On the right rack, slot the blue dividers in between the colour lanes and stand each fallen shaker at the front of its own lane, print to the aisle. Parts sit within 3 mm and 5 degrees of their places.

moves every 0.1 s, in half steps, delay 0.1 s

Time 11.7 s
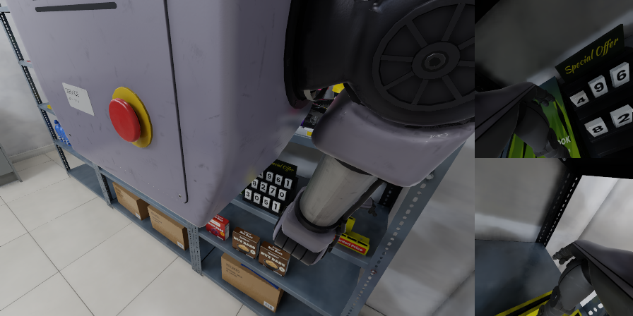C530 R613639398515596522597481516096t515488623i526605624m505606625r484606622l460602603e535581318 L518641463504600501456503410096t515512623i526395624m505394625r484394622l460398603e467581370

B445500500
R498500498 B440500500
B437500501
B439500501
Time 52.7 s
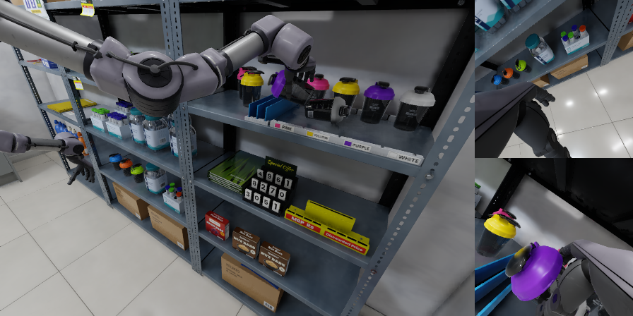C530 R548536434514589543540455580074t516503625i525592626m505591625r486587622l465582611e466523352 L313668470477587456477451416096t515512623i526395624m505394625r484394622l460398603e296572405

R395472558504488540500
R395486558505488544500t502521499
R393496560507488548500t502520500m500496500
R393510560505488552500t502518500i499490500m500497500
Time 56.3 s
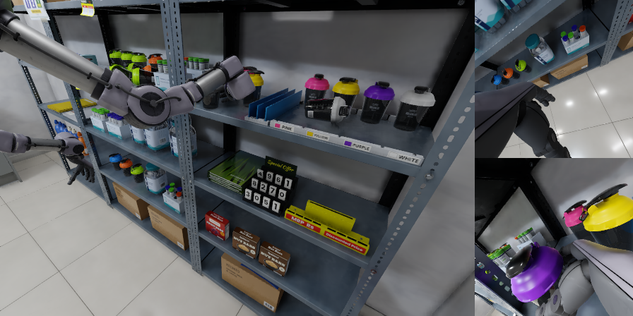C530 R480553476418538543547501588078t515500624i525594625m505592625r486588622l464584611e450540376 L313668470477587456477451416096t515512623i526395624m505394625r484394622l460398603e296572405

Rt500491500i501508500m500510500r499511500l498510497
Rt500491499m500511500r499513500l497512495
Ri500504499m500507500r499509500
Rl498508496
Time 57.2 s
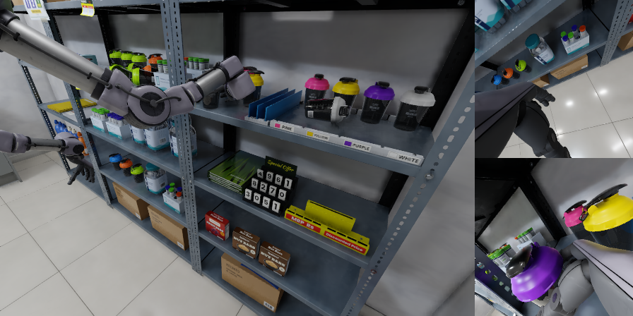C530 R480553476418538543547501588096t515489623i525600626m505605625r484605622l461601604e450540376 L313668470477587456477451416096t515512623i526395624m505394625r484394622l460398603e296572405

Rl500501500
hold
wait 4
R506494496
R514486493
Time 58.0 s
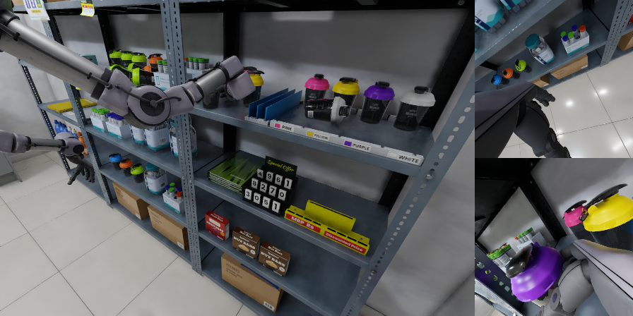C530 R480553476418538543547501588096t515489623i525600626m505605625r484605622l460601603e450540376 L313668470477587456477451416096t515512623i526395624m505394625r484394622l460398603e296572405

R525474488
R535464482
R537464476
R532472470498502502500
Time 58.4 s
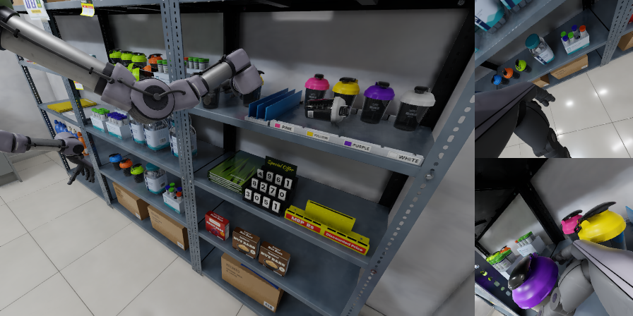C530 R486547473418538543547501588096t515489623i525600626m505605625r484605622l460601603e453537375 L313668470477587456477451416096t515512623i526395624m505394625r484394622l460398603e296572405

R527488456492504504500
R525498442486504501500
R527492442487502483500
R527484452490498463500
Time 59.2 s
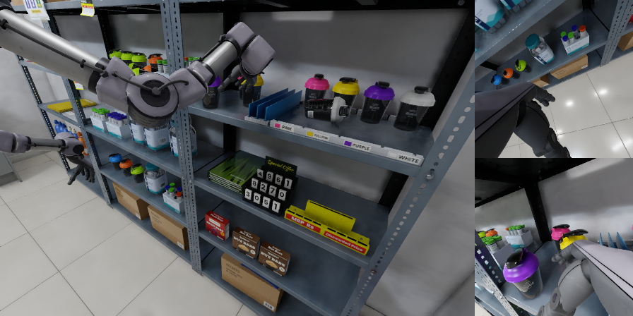C530 R498541455439570537546493589096t515489623i525600626m505605625r484605622l460601603e460532360 L313668470477587456477451416096t515512623i526395624m505394625r484394622l460398603e296572405

R508488492500494472500
R504492496499496482500
R500498498
hold
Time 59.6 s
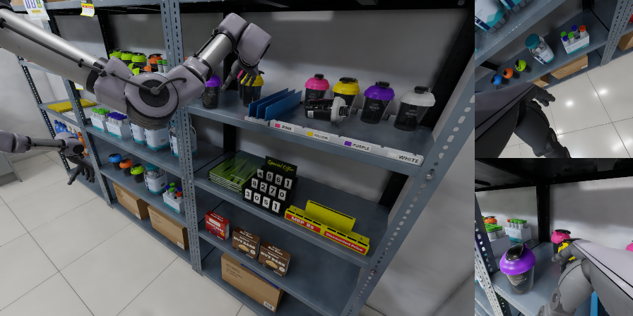C530 R499539453452581535540485590096t515489623i525600626m505605625r484605622l460601603e460532358 L313668470477587456477451416096t515512623i526395624m505394625r484394622l460398603e296572405

R500500500
hold
B500499500
B500494501
B499483502
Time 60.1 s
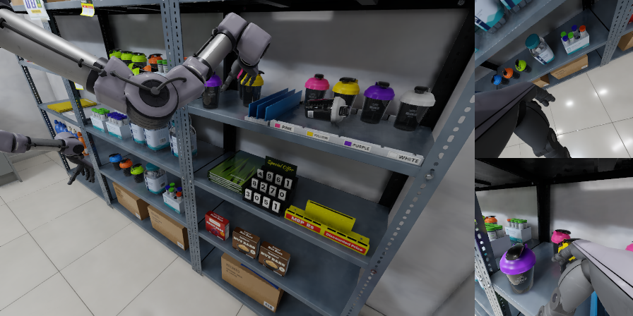C530 R499539453452581535540485590096t515489623i525600626m505605625r484605622l460601603e461532358 L313668470477587456477451416096t515512623i526395624m505394625r484394622l460398603e296572405

B498471504
B497460506
B496450507
B496443508
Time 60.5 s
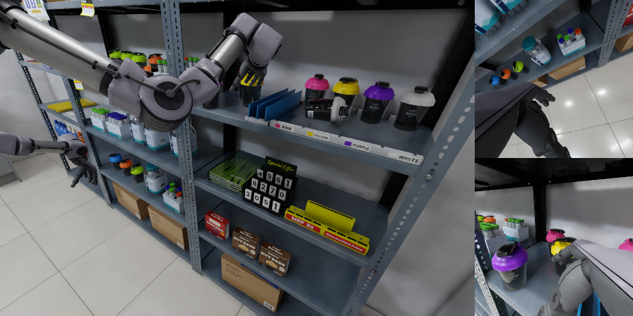C530 R508539449452581534539485591096t515489623i525600626m505605625r484605622l460601603e470532354 L321668464478587456478451416096t515512623i526395624m505394625r484394622l460398603e305572399

B496439509
B496438509
B496436509
B496438509
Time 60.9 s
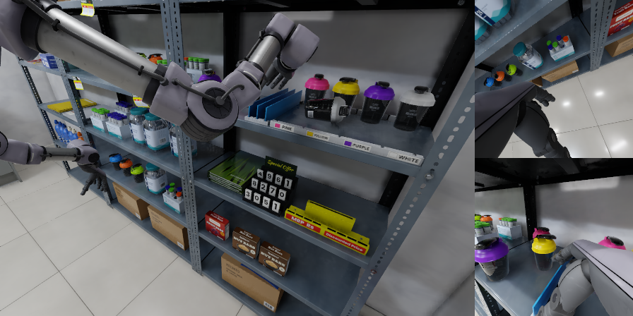C530 R529539440451581533537485592096t515489623i525600626m505605625r484605622l460601603e493532344 L341668450479587455480451415096t515512623i526395624m505394625r484394622l460398603e327572385

B496443508
B496450507
B497458506
B498468505
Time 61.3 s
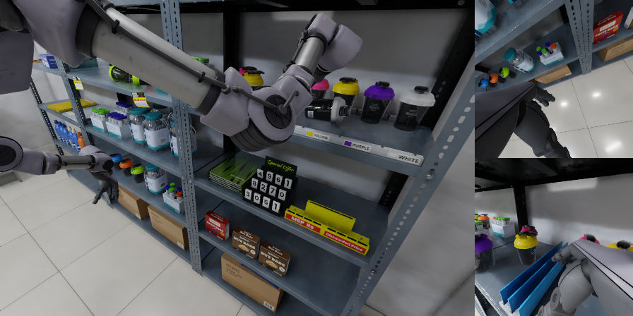C530 R549539432450581532534485593096t515489623i525600626m505605625r484605622l460601603e516532335 L361668437480587454482451415096t515512623i526395624m505394625r484394622l460398603e349572371

B499479503
B500492501
hold
hold
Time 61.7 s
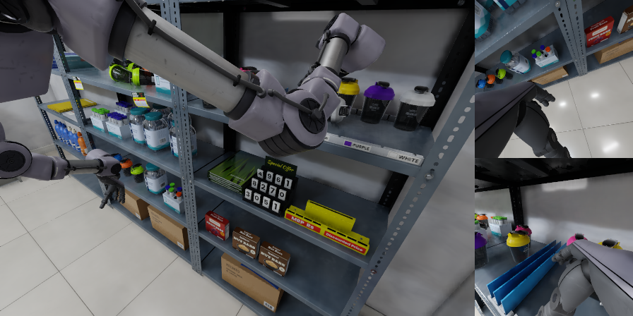C530 R557539429450581531534485593096t515489623i525601626m505605625r484605622l460601603e525532332 L370668432480587454483451414096t515512623i526395624m505394625r484394622l460398603e357572367

hold
hold
hold
R510500501500502496500
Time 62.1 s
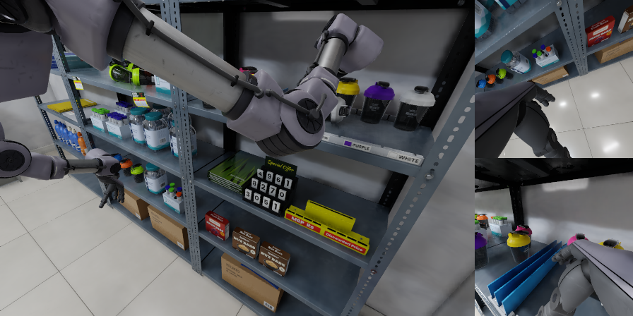C530 R556539429450581531534485593096t515489623i525601626m505605625r484605622l460601603e524532332 L369668433480587454483451414096t515512623i526395624m505394625r484394622l460398603e357572367

R522500505501504490500
R541498510503510482500
R557498513503514476500
R575498518502518468500
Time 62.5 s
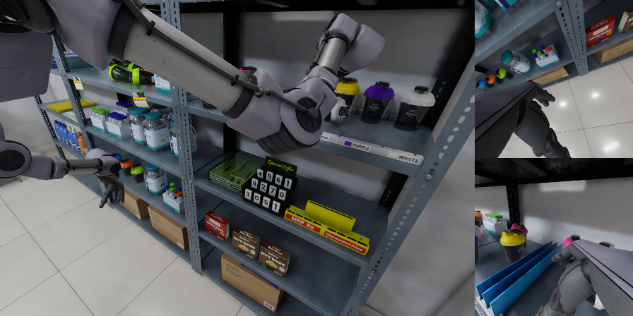C530 R562539430457584534536481591096t515489623i525601626m505605625r484605622l460601603e524532333 L369668432480587454483451414096t515512623i526395624m505394625r484394622l460398603e357572367

R587500519502520462500
R581500517502520462500
R567500514500518468500
R545500509501512476500
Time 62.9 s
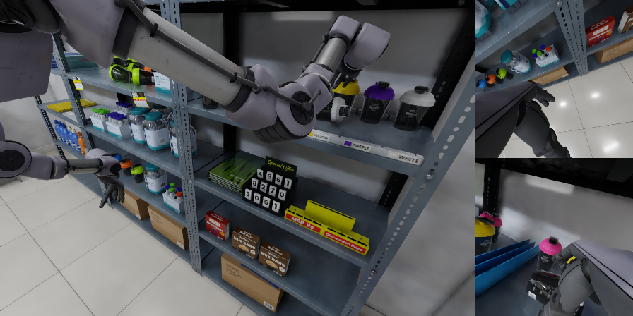C530 R580539434484591539542470586096t515489623i525601626m505605625r484605622l460601603e523531341 L369668433480587454483451414096t515512623i526395624m505394625r484394622l460398603e357572367

R524498507499506486500
R512500503500504494500
R506500502500502496500
R502502500
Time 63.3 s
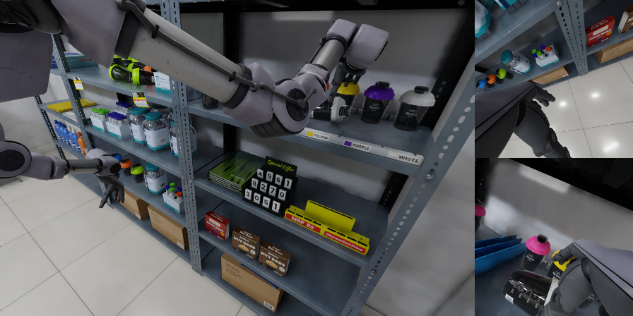C530 R587539436497592540543465583096t515489623i525601626m505605625r484605622l460601603e522530345 L369668432480587454483451414096t515512623i526395624m505394625r484394622l460398603e357572367

R502500500
hold
hold
hold
R500506502
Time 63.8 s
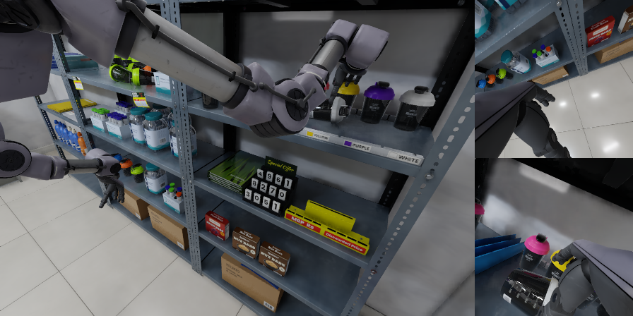C530 R588539436498592539543465583096t515489623i525601626m505605625r484605622l460601603e522530345 L369668432480587454483451414096t515512623i526395624m505394625r484394622l460398603e357572367

R498514506500502500500
R499528512
R499538518502502500500
R499542520
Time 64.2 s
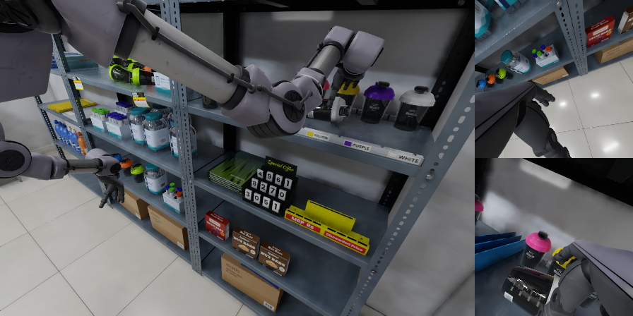C530 R588544437498592539544465583096t515489623i525601626m505605625r484605622l460601603e521531346 L369668432480587454483451414096t515512623i526395624m505394625r484394622l460398603e357572367

R499546520
R499544520
R499536516
R501528512
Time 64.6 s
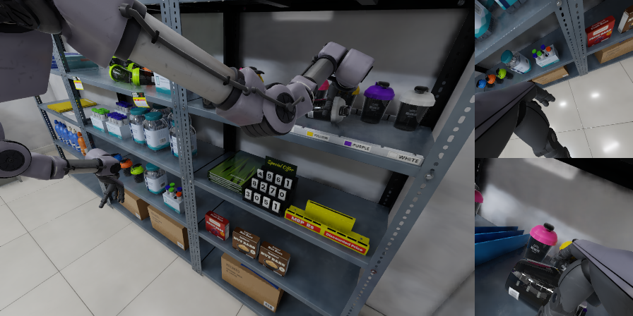C530 R587553442499592540544465582096t515489623i525601626m505605625r484605622l460601603e518533350 L369668432480587454483451414096t515512623i526395624m505394625r484394622l460398603e357572367

R500518506500502498500
R500508504
hold
hold
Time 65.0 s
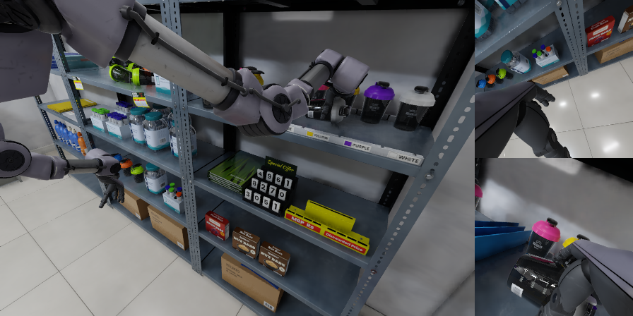C530 R587557443500592540545464582096t515489623i525601626m505605625r484605622l460601603e517533352 L369668432480587454483451414096t515512623i526395624m505394625r484394622l460398603e357572367

hold
Rt500506501i500501500m500498500r500499500
Rt500509501i500497500m500495500r500495500l501497502
Ri499494500m500492500r501492500l501495503
Rt500506500i499491499m500490500r501490500l502492504
Rt500505500i500496499m500495500r500495500l502492503
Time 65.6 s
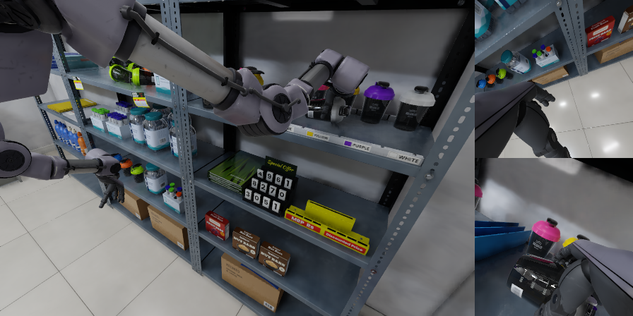C530 R587557443500592540545464582087t515497624i525598626m505600625r484600622l461599605e517533352 L369668432480587454483451414096t515512623i526395624m505394625r484394622l460398603e357572367

Rt500501500i500497500m500495500r500501500l501496502
Rt500506501m500499500r500499500l501496501
Rt500515501i500493501m500497500l501497501
Rt500526500i499488501m500495500r500497500
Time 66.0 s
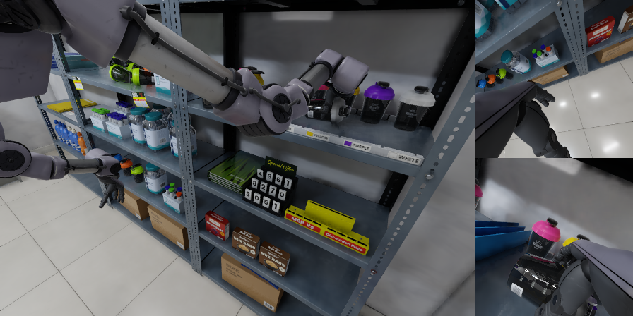C530 R587557443500592540545464582079t516499624i525592626m505593625r485598622l463592608e517533352 L369668432480587454483451414096t515512623i526395624m505394625r484394622l460398603e357572367

Rt501537497i499483500m500491500r500494501
R500498500t501535497l500498501
R500490500t501533497l501496501
R500480500t501531497i499485500l501495502
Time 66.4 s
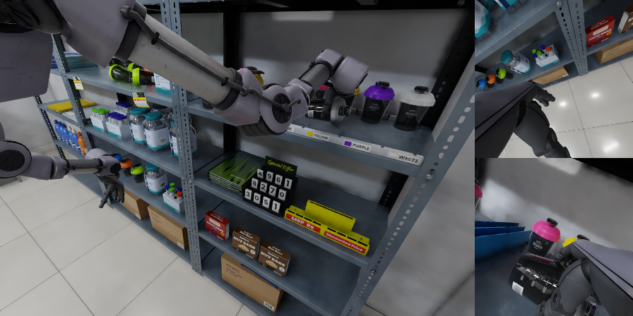C530 R587556443500592540545464582074t516503625i524590626m505593625r485599622l463590609e517533352 L369668432480587454483451414096t515512623i526395624m505394625r484394622l460398603e357572367

R502468498
R502462494500496500500
R499468484498488498500t500530498i499486500r500495501l500497501
R498478472494478494500t500529498m500493500l500498501
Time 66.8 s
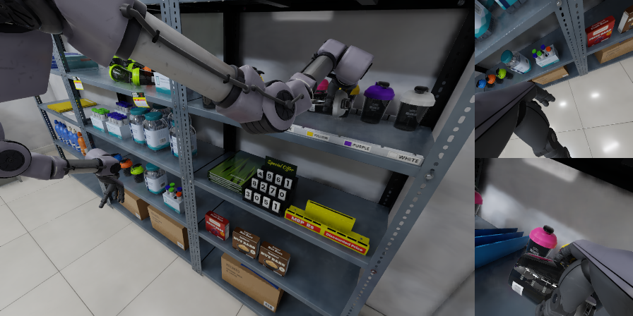C530 R587550442499592540543464583074t516502625i524590626m505593625r485598622l463589609e518532351 L369668432480587454483451414096t515512623i526395624m505394625r484394622l460398603e357572367

R498484466493466484500t500528498i499487500
R498484464497458476500i499487500
R498488464498454472500r500496500l500499500
R498492466500454468500
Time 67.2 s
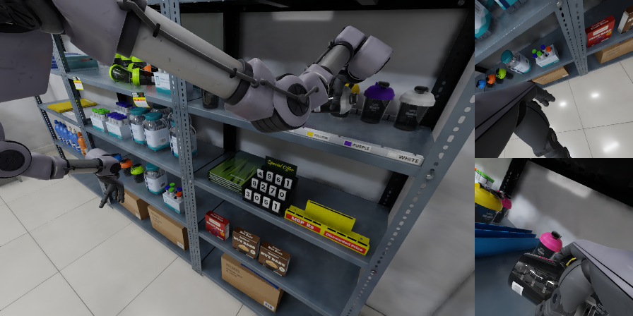C530 R587546435502593536514464592074t516502625i524590626m505593626r485598622l463590609e523528346 L369668432480587454483451414096t515512623i526395624m505394625r484394622l460398603e357572367

R498494470504454468500
R498494468506454466500
R500494468508456465500
R498496470510456465500
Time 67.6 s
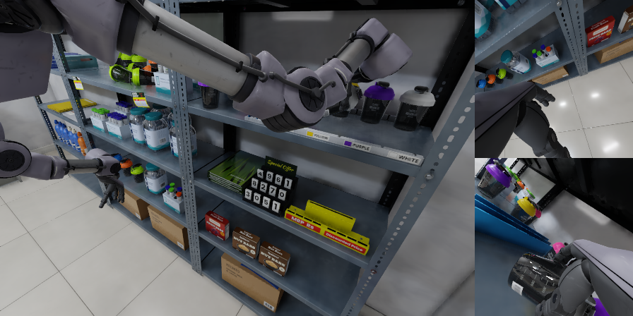C530 R587544428513590542473463589074t516502625i524590626m505593626r485598622l463589609e526525340 L369668432480587454483451414096t515512623i526395624m505394625r484394622l460398603e357572367

R498496470512458465500t499527498i499488500r500495501
R500498468514460463500
R500498470516460465500
R500498470518460465500
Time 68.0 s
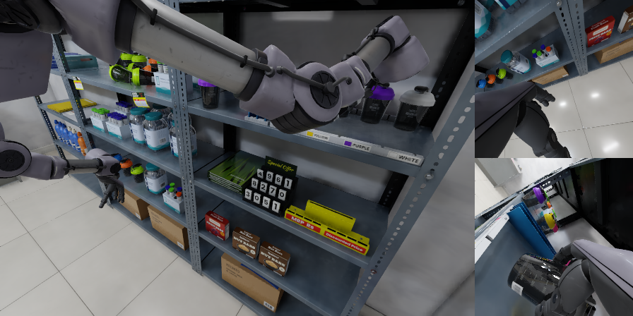C530 R587544422521581555437468571074t516502625i524590626m505592626r485598622l463589609e529522334 L369668432480587454483451414096t515512623i526395624m505394625r484394622l460398603e357572367

R500498470522464465500
R500502470522466465500t498526498i500489500m500494499r500497500
R500504470524468467500t498526499
R500504472526470466500t498525499i500490500
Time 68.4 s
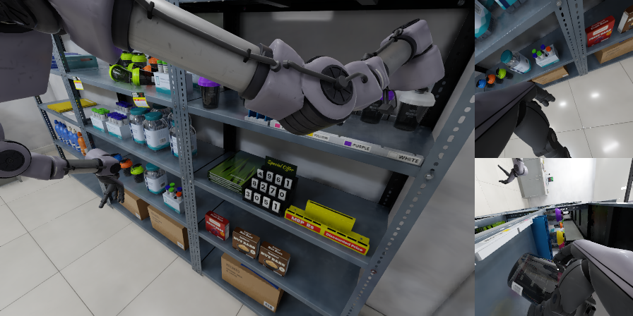C530 R587543416523564574414479545074t516502625i524590626m505592625r485598622l463589609e531520329 L369668432480587454483451414096t515512623i526395624m505394625r484394622l460398603e357572367

R502508470528472466500t499524499i500491500m500495500
R502510472528474468500t499523499i500492500m500496500r500496501l499500500
R502512474525480475500t499522499i500492500
R501514480519486481500t499521500
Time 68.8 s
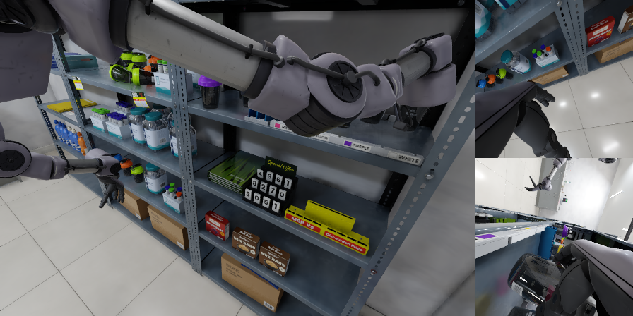C530 R587544410519541589403494524075t516502625i524590626m505593625r485598622l463590609e532519325 L369668432480587454483451414096t515512623i526395624m505394625r484394622l460398603e357572367

R501522490511492487500t499519500i500492500r500497500
R500524498t498518500i500493500m500496500
R500516500i500493500
Rt499518500
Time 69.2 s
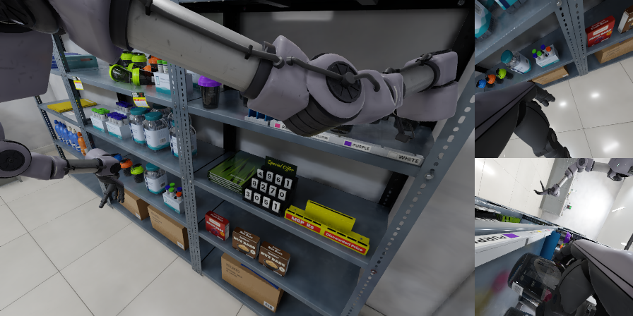C530 R587548408517533593402500519075t515502625i524590626m505593625r485598622l463590609e532519326 L369668433480587454483451414096t515512623i526395624m505394625r484394622l460398603e357572367

Ri500493501l499499500
hold
R500500500
R500504500t500521500i500492500r500496501l499500500
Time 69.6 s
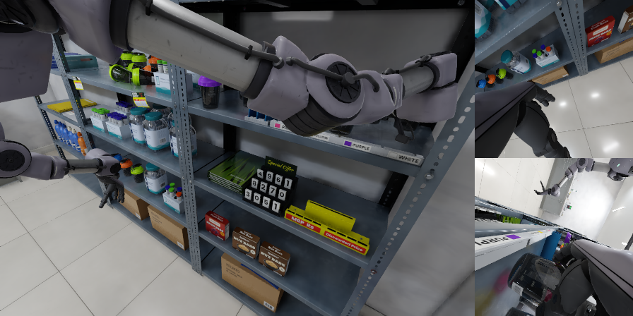C530 R587548408518533593402500519075t515501625i524590626m505593625r485598622l463590609e532519326 L369668432480587454483451414096t515512623i526395624m505394625r484394622l460398603e357572367

R500508500502500498500t500524499i500490500m500495500l499500500
R500514500502500496500t500525499m500494500l499500500
R500518500502500496500i500490500l499499500
R500514500t499523499i500490500r500497500l499499500
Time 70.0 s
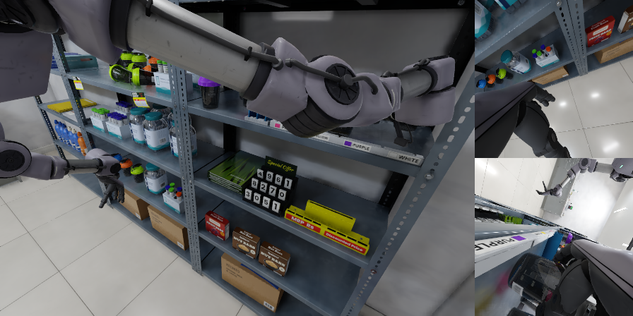C530 R587550408518532593402502519074t516502625i524590626m505593625r485598622l463590609e532520326 L369668432480587454483451414096t515512623i526395624m505394625r484394622l460398603e357572367

R500510500t499522499i500491500m500495499l499499500
Rt499521500m500495500l499500500
Rt499520500i500492500m500496500l499500500
Rt500519500i500493500l499500500
Rt500518500i500493500l499499500
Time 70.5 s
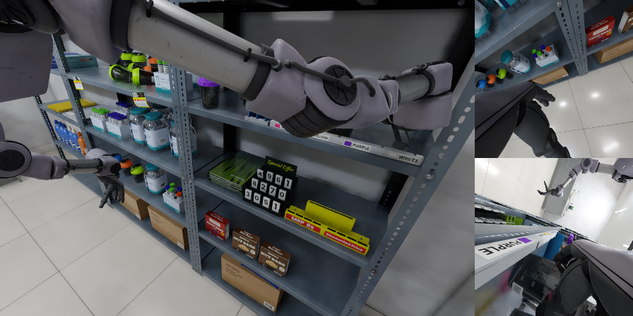C530 R587552408518532593402502519075t515502625i524590626m505593625r485599622l463590609e531520327 L369668432480587454483451414096t515512623i526395624m505394625r484394622l460398603e357572367

Rt500514500i500495500m500497500l499499500
Rt500505500i500498500m500499500r500499500
Rt499500500i500501500m500501500r500501500l500501500
Rt499500500
Rt499500500i500501500m500502500r500502500l499502499
Ri500501500r500502500l500502499
Rt500498500i500503500m500503500r500503500l499504499
Rt500493500i501508500m500506500r499506500l498507497
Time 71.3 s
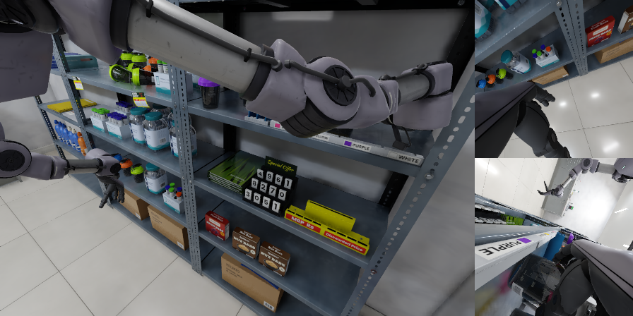C530 R587552408518532593402502519079t515499624i525591625m505595625r484600622l463590609e531520327 L369668432480587454483451414096t515512623i526395624m505394625r484394622l460398603e357572367

Rt500490499i501510500m500509500l497512494
Ri501507500m500508500
Ri500504500l499505498
Ri500503499l500500501
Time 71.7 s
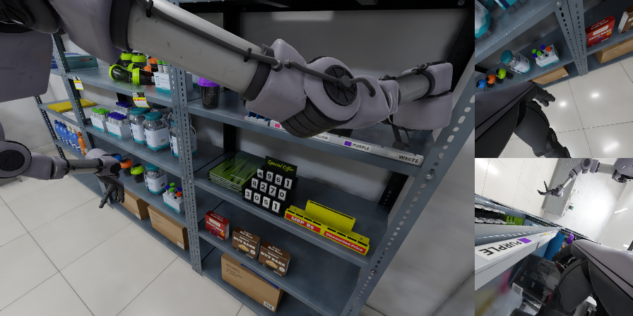C530 R587552408518532593402502519096t515490623i526602625m505603625r484606622l461601604e531520327 L369668432480587454483451414096t515512623i526395624m505394625r484394622l460398603e357572367

Rl500499501
hold
hold
Rr500499500
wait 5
R500496492
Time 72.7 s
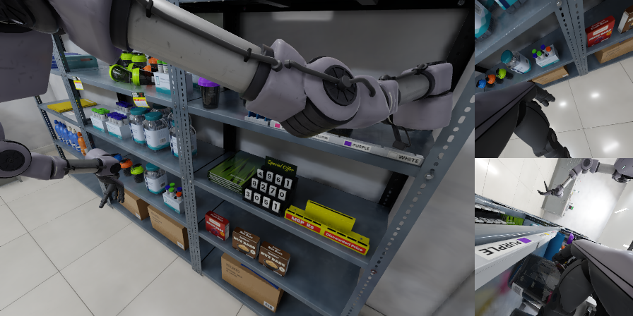C530 R587552408518532593402502519096t515489623i525601626m505605625r484605622l460601604e531520327 L369668432480587454483451414096t515512623i526395624m505394625r484394622l460398603e357572367

R499492484
R496486468502500500500
R491480454
R487480447496496498500
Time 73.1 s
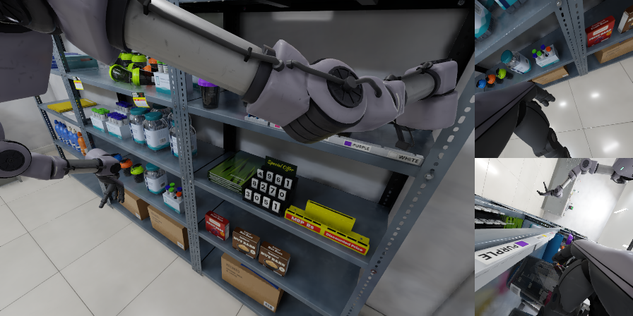C530 R587550405519531593402502519096t515489623i525601626m505605625r484605622l460601604e532521321 L369668433480587454483451414096t515512623i526395624m505394625r484394622l460398603e357572367

R485482451490490495500
R484488459479482487500
R484496465467474480500
R486498471462472472500
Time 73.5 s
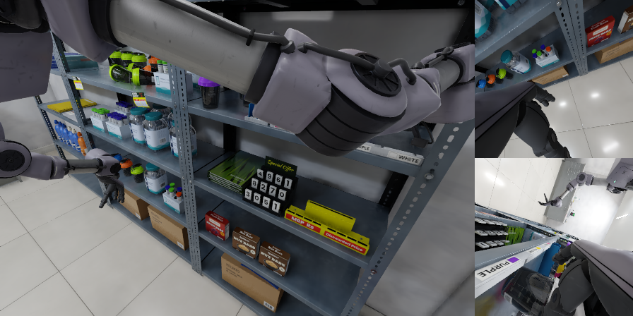C530 R583547394514539591401508511096t515489623i525601626m505605625r484605622l460601604e533516308 L369668432480587454483451414096t515512623i526395624m505394625r484394622l460398603e357572367

R486498475460472468500
R487496479460474464500
R487494483464476462500
R487492485466478460500
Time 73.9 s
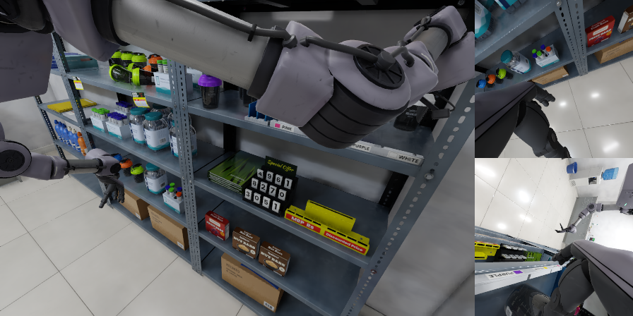C530 R580547387508561578406531485096t515489623i526602626m505605625r484605622l460601604e533515310 L369668432480587454483451414096t515512623i526395624m505394625r484394622l460398603e357572367

R487490489469478458500
R488490495475478453500
R488492501479480451500
R486490507483480449500
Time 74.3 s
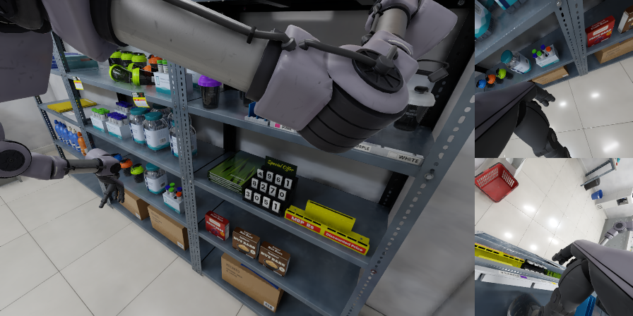C530 R578546384519574565425554461096t515489623i526602626m505605625r484605622l460601604e533516308 L369668433480587454483451414096t515512623i526395624m505394625r484394622l460398603e357572367

R485490515489482449500
R483492521497484446500
R482494529505488446500
R480496537515500451500
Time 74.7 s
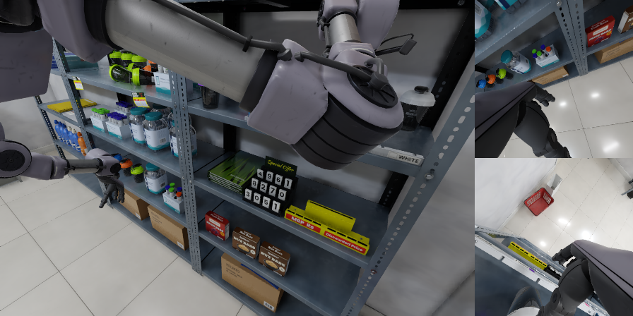C530 R575544387539567563458574447096t515489623i526602626m505605625r484605622l460601604e531520305 L369668433480587454483451414096t515512623i526395624m505394625r484394622l460398603e357572367

R481496543528512460500
R484496541537526474500
R488498539543534487500
R490500535544538497500
